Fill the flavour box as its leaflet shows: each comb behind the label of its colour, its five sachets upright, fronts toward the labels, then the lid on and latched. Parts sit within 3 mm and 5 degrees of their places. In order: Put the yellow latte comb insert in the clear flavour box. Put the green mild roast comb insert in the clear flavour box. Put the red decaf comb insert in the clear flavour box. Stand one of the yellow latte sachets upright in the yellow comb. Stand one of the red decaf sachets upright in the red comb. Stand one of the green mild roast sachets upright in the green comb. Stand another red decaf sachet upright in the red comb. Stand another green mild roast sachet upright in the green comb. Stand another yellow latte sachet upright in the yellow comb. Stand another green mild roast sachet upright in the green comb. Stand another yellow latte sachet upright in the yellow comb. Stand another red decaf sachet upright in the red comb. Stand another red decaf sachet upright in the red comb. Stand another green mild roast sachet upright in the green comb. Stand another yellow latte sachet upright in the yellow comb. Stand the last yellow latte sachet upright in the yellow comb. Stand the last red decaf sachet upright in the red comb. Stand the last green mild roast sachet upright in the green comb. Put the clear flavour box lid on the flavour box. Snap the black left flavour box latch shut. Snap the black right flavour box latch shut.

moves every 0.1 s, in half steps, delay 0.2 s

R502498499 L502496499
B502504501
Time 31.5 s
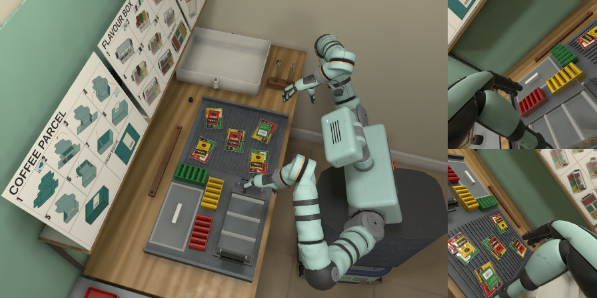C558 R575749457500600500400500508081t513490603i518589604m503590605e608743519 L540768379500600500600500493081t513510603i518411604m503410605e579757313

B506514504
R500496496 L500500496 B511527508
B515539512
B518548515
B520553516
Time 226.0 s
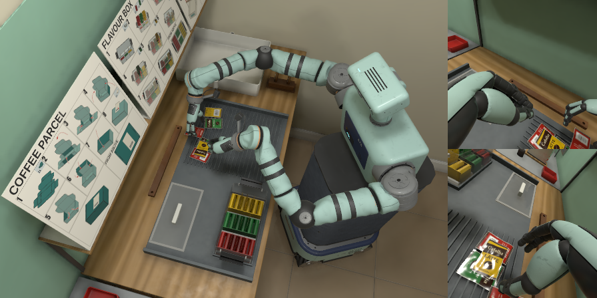C558 R484806468518598501458509410056t512505604i518573606m503573605e551761519 L501776431465565567577479560000t513462604i518453605m503457605e576776363

R493562522506482515500
R500550506
R504524500
hold
hold
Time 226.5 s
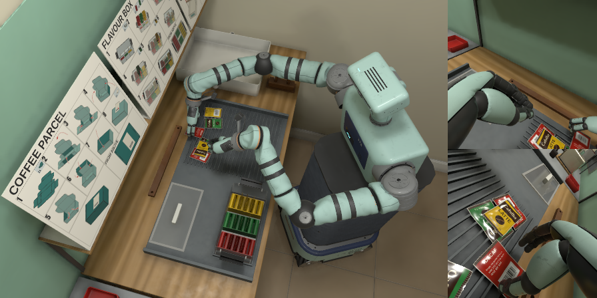C558 R480821476502600509475510404055t512505604i518573605m503573605e551768519 L501776431465566567577479560000t513462604i518453605m503457605e576776363

hold
hold
R503494497
R505492496
hold
hold
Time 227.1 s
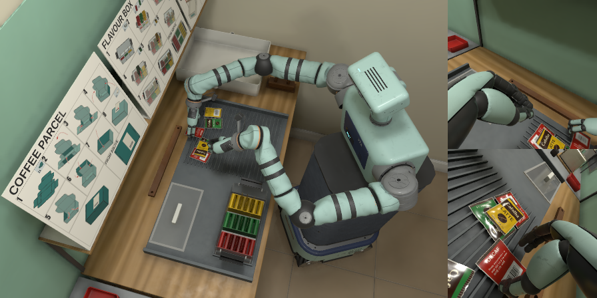C558 R481822476502600510475510404055t512505604i518573605m503573605e551768519 L501776431465565567577479560000t513462604i518453605m503457605e576776363

hold
R504508499
R503518497499500498500
R503520497
R504516499
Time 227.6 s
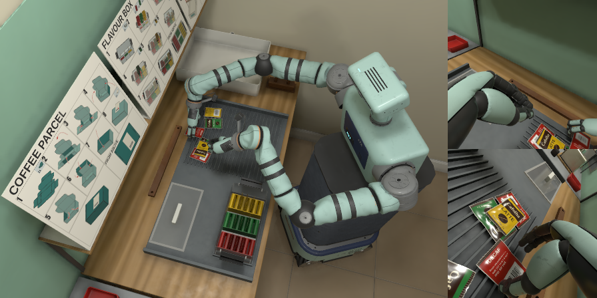C558 R481823475502600509475510404055t512505604i518573605m503573605e551769519 L501776431465565567577479560000t513462604i518453605m503457605e576776363

R506510504
R505506509
R505502507
hold
hold
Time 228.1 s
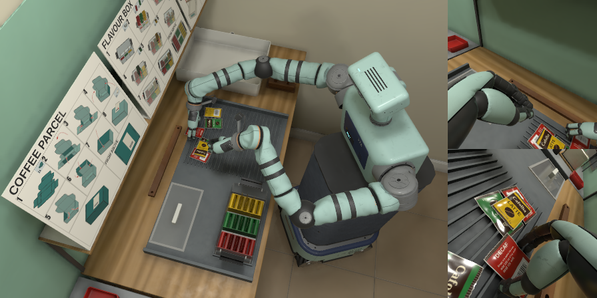C558 R481828476503600509475510404056t512505604i518573605m503573605e552771518 L501776431465565567577479560000t513462604i518453605m503457605e576776363

hold
R503496497t501507500i500493500m500494500
R502496493503500501500t501513500i500488500m500489500
R504496492i500488500m500488500
R504496492504500499500t500505500i500497500m500499500
R502496493t500508499i500496499m501499499
R501496491502500499500t500509499i500496499m501499499
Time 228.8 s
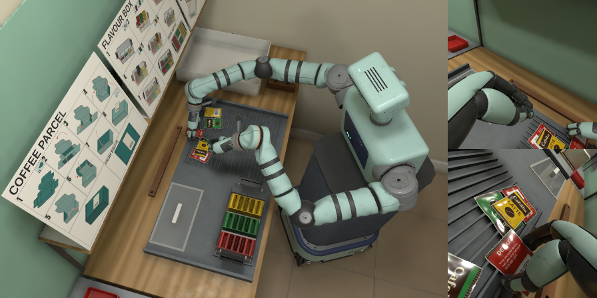C558 R481828476503599511475511404035t513515604i518563605m503563605e551771517 L501776431465565567577479560000t513462604i518453605m503457605e576776363

R501496491504500500500t500507499
R504496492t500505499i500496500m500497500
R504496492504500499500t500505499i500496500m500497500
R502496493504500499500t500502500i500498500
R502496495
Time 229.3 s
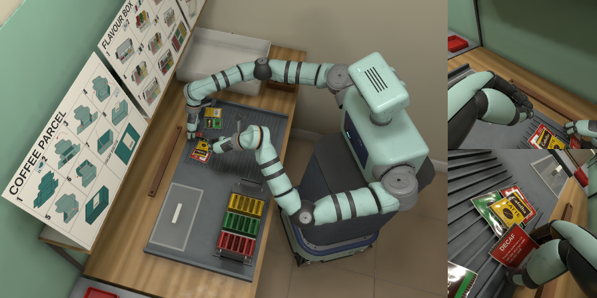C558 R480828474504599513475514404025t513523603i518559604m504562604e550771515 L501776431465565567577479560000t513462604i518453605m503457605e576776363

Rt500498501i500501501
hold
hold
R504494499494500502500m500499501
R504492500489500504500t500503499i500497499m500498500
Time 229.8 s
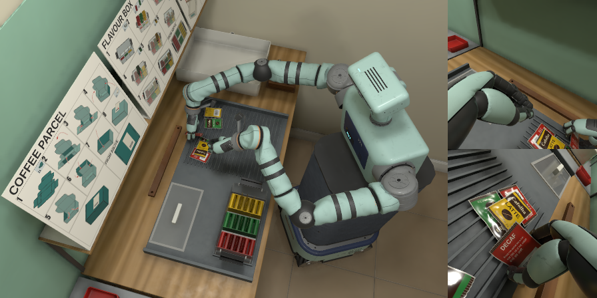C558 R480828473504599515475516404022t513524604i518557605m504559604e550771514 L501776431465565567577479560000t513462604i518453605m503457605e576776363

R504492500486500503500t500505499i500496499m500497500
R504492500486500503500
R504492500486500503500
R504492500489500504500t500497502i500501501m500499501
R504494500493500503500t500499502i500499501m500496501
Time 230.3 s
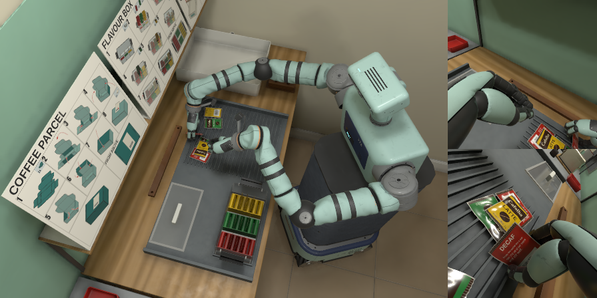C558 R480827473502600504475505403015t513527603i518554604m504557605e552773518 L501776431465565567577479560000t513462604i518453605m503457605e576776363

Rt500500501i500498501
Rt500504500i500496500m500495500
Rt500505500i500495500m500494500
Ri500495500m500494500
Rt500504500i500495500m500494500
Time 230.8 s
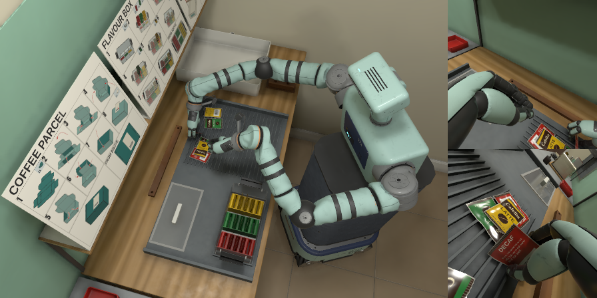C558 R480827473500600500475500403012t513527604i518552605m504552605e552773519 L501776431465565567577479560000t513462604i518453605m503457605e576776363

Rt500505500i500495500m500494500
R504494499t500505500i500495500m500494500
R504492499i500495500
R504492499t500505498i500496498m500498498
R504492499t501512495i499493496m500497497
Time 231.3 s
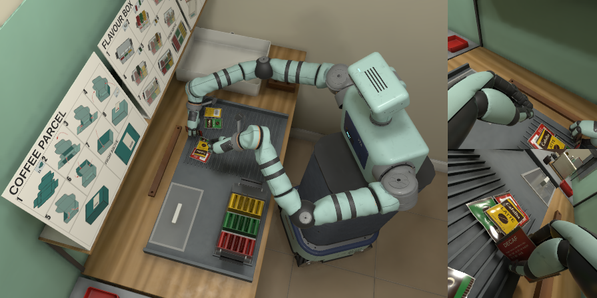C558 R480826473500600500475500403001t513532605i518546606m504544606e552773519 L501776431465565567577479560000t513462604i518453605m503457605e576776363

R504490499t502518492i499491495m500496496
R504490499t502517493
R504492499i499490496m500494498
R504492499m501494498
R504490499
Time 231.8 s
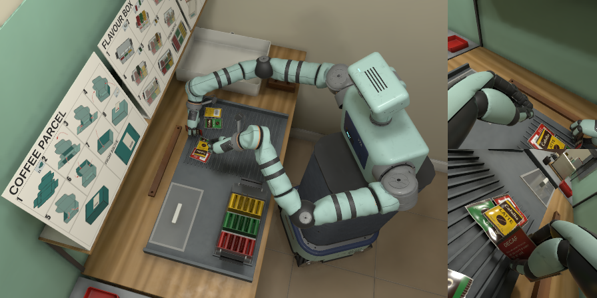C558 R480825473500600500475500403000t513534604i518545605m503544605e552773519 L501776431465565567577479560000t513462604i518453605m503457605e576776363

R504490499
hold
hold
hold
R509466495499500498500 L521496492484520515500t500498499
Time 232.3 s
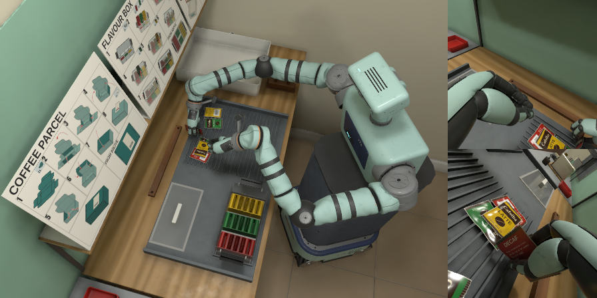C558 R480824473500600500475500403000t513534604i518545605m504544606e552772519 L501776431465565567577479560000t513462604i518453605m503457605e576776363

R517438487499500496500 L539494485466542528500t500503500i500498500m500497500
R534440470496500491500 L547492482461550532500t500512500i500493500m500491500
R549456454494502483500 L548494484461550532500t500516500i500491500m500489500
R557468447490502478500 L546494485461550532500m500489500
R560474443490502478500 L546494485459552533500
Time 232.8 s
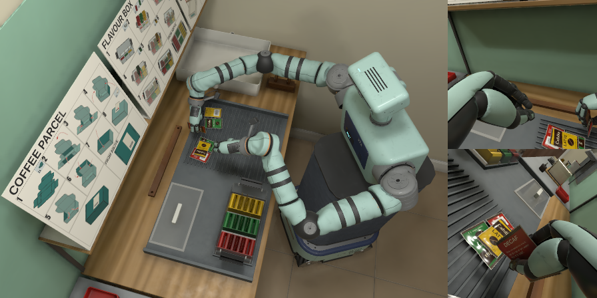C558 R485814468505600498475499403000t513534604i518545605m504544606e553768522 L509775428470574560593508536004t513467604i518449605m503452605e579777354

R560476443490500478500 L546494485459552533500
R559476442490500478500e495494493 L546494485461550532500
R561476441491502476500 L548494484461550532500
R562476443491502476500 L548494484461552532500
R562476443490500478500 L548496484461552532500
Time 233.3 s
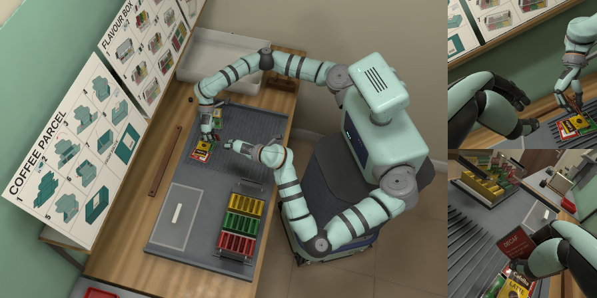C558 R501808453525596489473496404000t513534604i518545605m504544606e553766524 L520775424469585543589541482022t513478604i518444605m503443605e585776340

R561478441490502478500 L548496486461550532500
R561478441489502476500 L548496486459550533500
R560478443490500478500 L548494486458550531500
R561478445490500478500 L548494484460552530500
R560476443490502478500 L548496484461552532500
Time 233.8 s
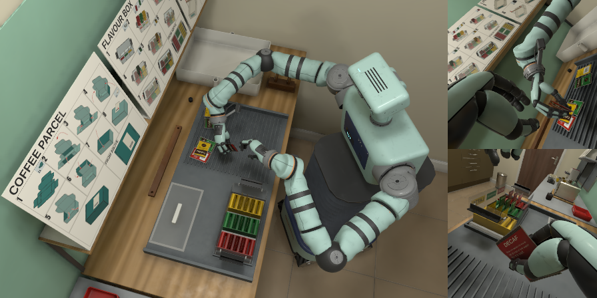C558 R519801435546587480470493405000t513534604i518545605m504544606e552766522 L534775419457587524549545425022t513478604i518444605m503443605e593768326

R560478443492502478500e492504479 L548496486461550532500
R560478443492502478500e492504479 L548498486458550531500
R561476445490502478500e492508478 L548498484458550531500
R558480449490502480500 L544502486460550530500
R535486468493500488500 L525514493467544527500
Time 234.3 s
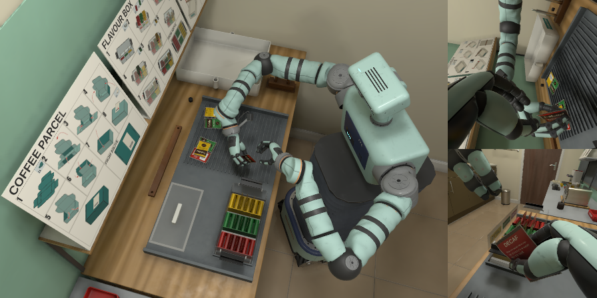C558 R534796421561575473467492406000t513534604i518545605m504544606e551767519 L545775415442580517502521402022t513478604i518444605m503443605e597760321

L503526497474534521500
L496520500485518510500
Rt501515494m500493496
L505498502498500501500
L504496500
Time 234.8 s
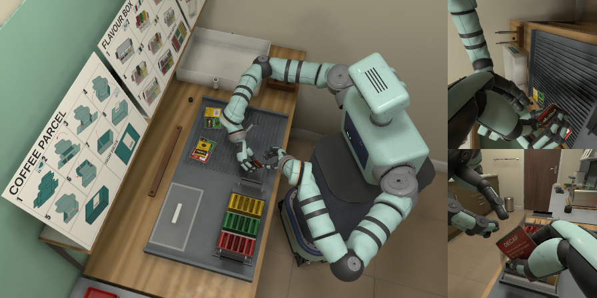C558 R540794415566569470467491406000t513534604i518545605m504544606e550769516 L547779413433572518471496404022t513478604i518444605m503443605e598760320

hold
hold
R501500502 L501498502
hold
hold
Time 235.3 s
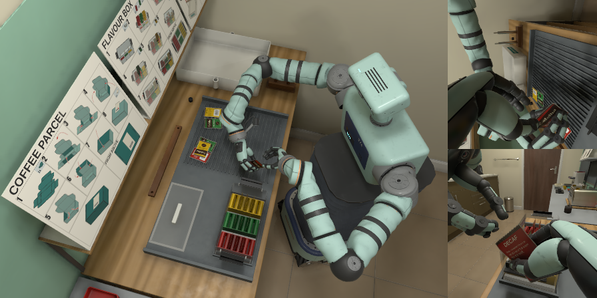C558 R540794415566569470467491406000t513534604i518545605m504544605e550769516 L548779413433572517471496404022t513478604i518444605m503443605e598759320

hold
L499508498510502503500t500496500i500504500m500505500
L496518495519506506500
L489522498514504503500m500505500
L482522504t500497500i500504500m500505500
L484514508i500504500m500505500
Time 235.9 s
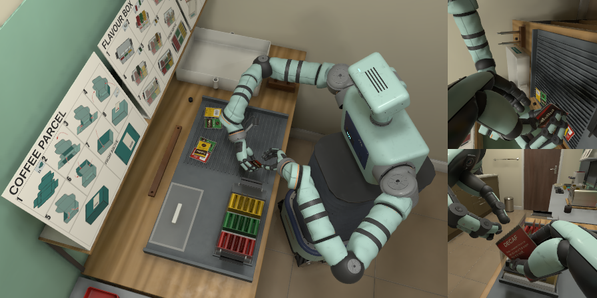C558 R540794415566569470467491406000t513534604i518545605m504544605e550769516 L547781413432570523469502405017t513476604i518446605m503446605e600765318

L491506505t500498501i500504500m500505500
L499502503t500497501i500504500m500505500
Lt500497500i500504500m500505500
Lt500495500i500504500m500505500
Lt500494500i500505500
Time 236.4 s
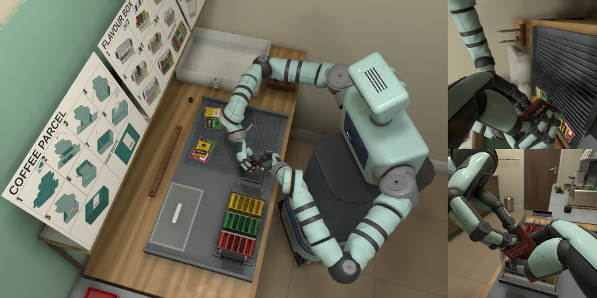C558 R540794415566569470467491406000t513534604i518545605m504544605e550769516 L543785414432569525469504405008t513473605i518451605m503453605e599768320

Li500505500m500501500
Lt500498499i500501500m501502499
Rt501511496i499492497m500496498 Lt501494497i500503498m501504498
Rt500504499i500497499m500499499 Lt501492496i500504497m501505497
R503496501t500499500i500501500m500501500 L501496502m500504498
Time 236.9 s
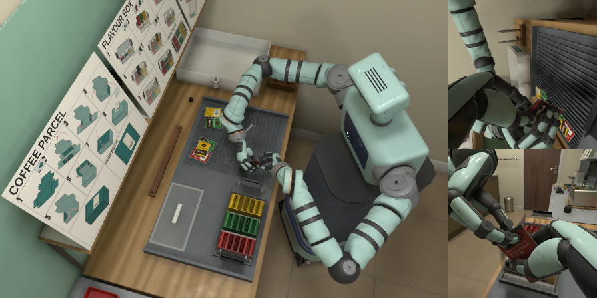C558 R540794415566569470467491406000t513534604i518545605m504544605e550769516 L543785414432569525469504405000t513469605i518456606m503456606e599768320

R503494501t500499500i500501500m500501500 L503494501t500491497i499504498m500505498
Rt500498500i500502500m500502500 Lt500492498
Rt500498500i500502500m500502500 L502494499i499505499
R500496500t500494500i500505500m500507500 L502492499
R496498501t500489500i500511500m500511500 L508488499
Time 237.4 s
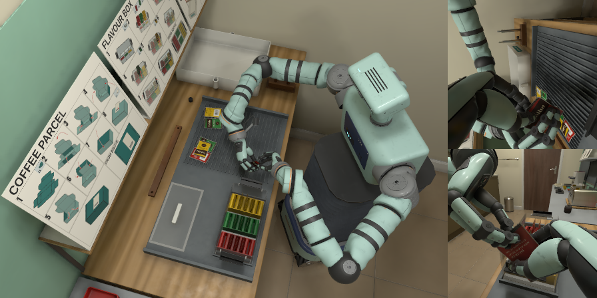C558 R540794415566569470467491406002t513532605i518547606m504546606e550769516 L543785414432569525469504405000t513468604i517456605m503458605e599768320

R491504505t500484500i500515500m500516500 L516480496
R480510510t500482500i500518500m500517500 L531460491
R469514514t500482500i500517500m500516500 L544442486502500499500
R462516518501500502500t500488500m500512500e500520489 L545434479503498497500
R460518525504500505500e503524490 L535436468504490492500
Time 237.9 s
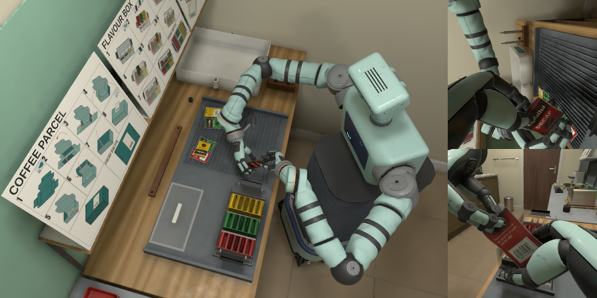C558 R537795416566569470467491406032t513517605i518562606m504562606e550770516 L547780413432569525469504405000t513468604i517456605m503458605e601765318

R463518548509500514500 L494454445509470479500
R465516571512498521500 L452472424516452468500
R465516584514496527500 L432482415519444461500
R466514585515496529500 L429484413519442461500
R466514585516496526500 L429486413518440461500
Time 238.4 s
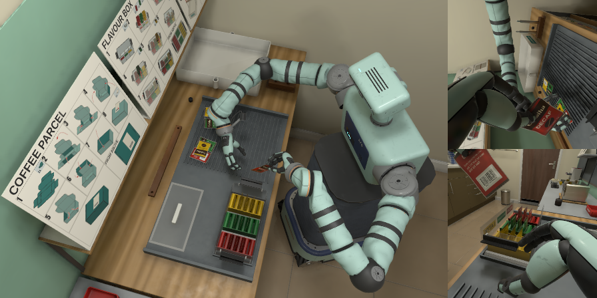C558 R526801428560576474468493406055t513505605i518573606m504573606e552772518 L548767400438577517491514401000t513468604i517456605m503458605e610754311

R465514584516496526500 L430488411518440461500
R465514584515496529500 L431498413518440461500
R467514583515498529500 L435512418518440461500
R467516583516498526500e515484529 L439530422518440461500
R467516583516496526500 L440546424518440461500
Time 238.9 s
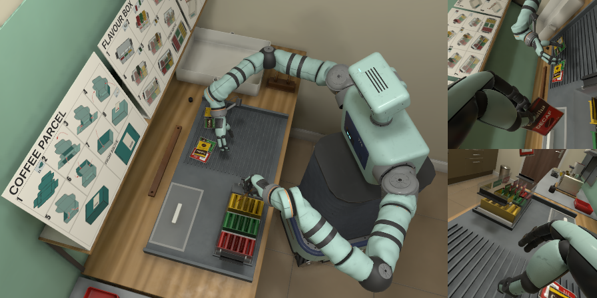C558 R515806451538592488472499404056t513505605i518573606m504574606e557768530 L529766375466594506551523417000t513468604i517456605m503458605e611748311

R467516583516496526500 L442560426518440461500
R467516583516496526500 L449570433516444464500
R468518580516498526500 L466576455510460475500
R472526573514498525500 L483578477504478488500
R483538545508498516500 L495578491500490496500e491530505
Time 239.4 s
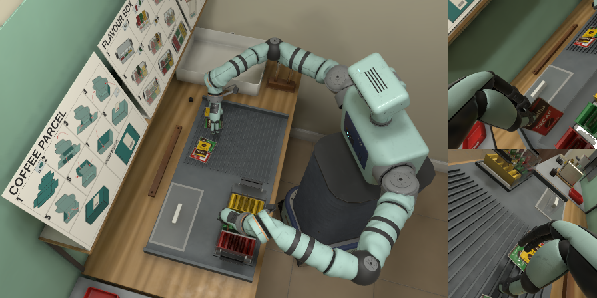C558 R504813477512599504475507404056t513505605i518573606m504574606e564765540 L513782354501599515593505464000t513468604i517456605m503458605e603750316

R494544519 L501568497
R500530504503500503500 L504542499
hold
hold
hold
